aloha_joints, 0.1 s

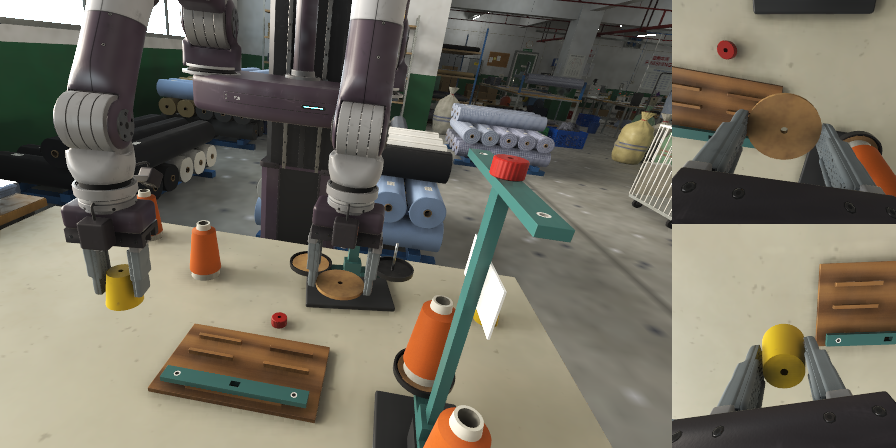R joints -9 62 20 62 0 36 0, 546 -112 135, 0 0 -100, -15 99 0, 42. L joints 0 46 29 83 0 22 0, 471 189 151, 0 0 -100, 0 100 0, 73. Torso joints 832. Base. Camera 946 213 460, -91 -8 -42, -13 99 10
[0.001, 0.799, 0.505, 1.457, 0.003, 0.378, -0.007, 0.77, -0.157, 1.078, 0.351, 1.087, 0.002, 0.621, 0.004, 0.45, 0.832, 0.000, 0.000, 0.000]

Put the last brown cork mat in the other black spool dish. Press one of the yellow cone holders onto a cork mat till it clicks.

[0.001, 0.800, 0.505, 1.457, 0.002, 0.378, -0.006, 0.67, -0.156, 1.076, 0.352, 1.089, 0.002, 0.619, 0.003, 0.34, 0.832, 0.000, 0.000, 0.000]
